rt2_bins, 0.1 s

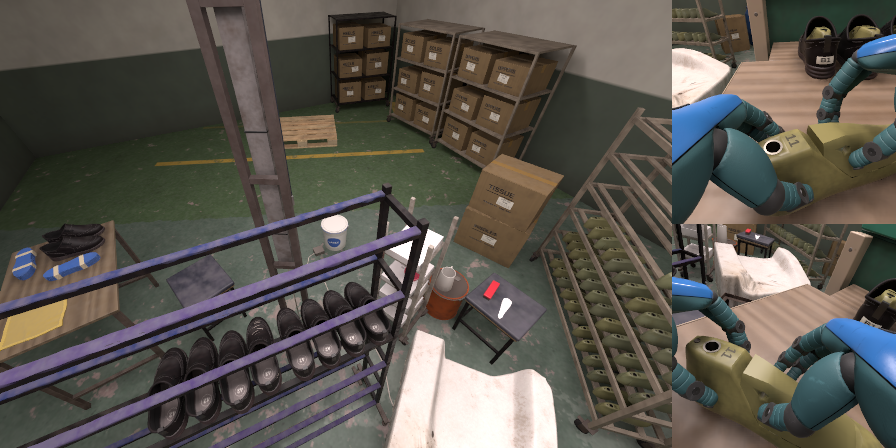R 545 184 61, -11 43 -90, 97 25 0, 35, tips 15 23 124, 24 70 125, 4 75 125. L 529 246 46, 15 -59 -79, -97 -24 0, 44, tips 16 -18 124, 21 -76 125, 3 -78 125. Base. Camera 888 772 1352, 12 72 -68, 98 -18 -2

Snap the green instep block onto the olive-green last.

0 128 128 127 132 129 128 203 126 116 134 129 136 131 128 131 129 128 128 128 128 128 128 176 128 128 128 128 128 128 128 128 128 128 128 128
